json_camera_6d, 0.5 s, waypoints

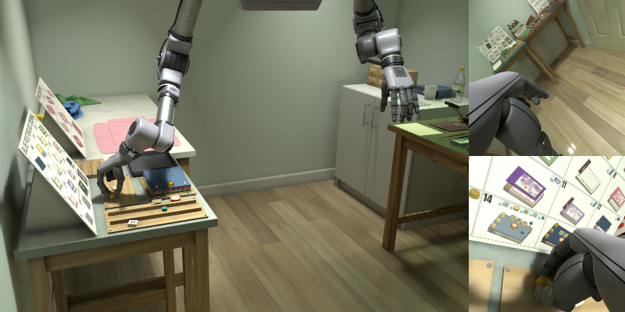R -376 114 1389, -1 94 33, -98 -7 16, 13, tips 15 32 124, 22 60 125, 5 60 126, -12 41 58, -27 39 53. L 466 -129 1347, 0 94 33, -8 -33 94, 96, tips 15 12 123, 26 -105 124, 5 -106 125, -16 -106 122, -40 -102 103. Base. Camera 595, 0 -94 -33
{"right": {"position": [-0.376, 0.114, 1.389], "rotation": [-0.174, 0.323, -0.930, -0.985, -0.067, 0.162], "gripper": 0.013, "thumb": [0.015, 0.032, 0.124], "index": [0.022, 0.060, 0.125], "middle": [0.005, 0.060, 0.126], "ring": [-0.012, 0.041, 0.058], "little": [-0.027, 0.039, 0.053]}, "left": {"position": [0.466, -0.129, 1.347], "rotation": [-0.997, 0.025, -0.073, -0.077, -0.334, 0.940], "gripper": 0.096, "thumb": [0.015, 0.012, 0.123], "index": [0.026, -0.105, 0.124], "middle": [0.005, -0.106, 0.125], "ring": [-0.016, -0.106, 0.122], "little": [-0.040, -0.102, 0.103]}, "base": [0.000, 0.000, 0.000]}

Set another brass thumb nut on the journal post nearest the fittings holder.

{"right": {"position": [-0.364, 0.098, 1.398], "rotation": [0.053, 0.510, -0.859, -0.997, 0.070, -0.020], "gripper": 0.000, "thumb": [0.016, 0.043, 0.122], "index": [0.022, 0.054, 0.124], "middle": [0.005, 0.055, 0.123], "ring": [-0.012, 0.042, 0.056], "little": [-0.027, 0.040, 0.051]}, "left": {"position": [0.466, -0.129, 1.347], "rotation": [-0.997, 0.026, -0.072, -0.077, -0.333, 0.940], "gripper": 0.096, "thumb": [0.015, 0.012, 0.123], "index": [0.026, -0.105, 0.124], "middle": [0.005, -0.106, 0.125], "ring": [-0.016, -0.106, 0.122], "little": [-0.040, -0.102, 0.103]}, "base": [0.000, 0.000, 0.000]}
